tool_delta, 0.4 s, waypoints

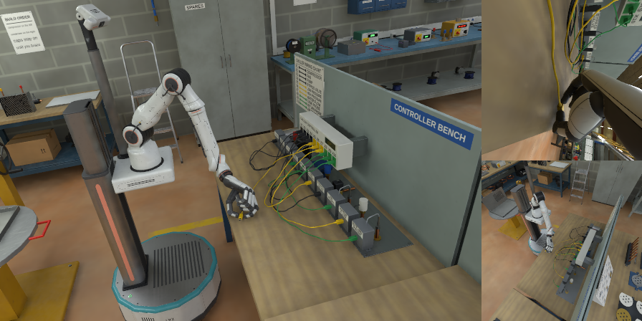R -99 906 1159, -15 61 -78, 98 -1 -19, 8, tips 24 45 154, 25 88 157, 9 61 105, -14 57 94, -30 56 84. Base. Camera 912, -5 47 88, 99 11 0

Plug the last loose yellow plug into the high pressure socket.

R501500501500500500492t501505500i501492499m500500500r500500500l500500500 B500500500
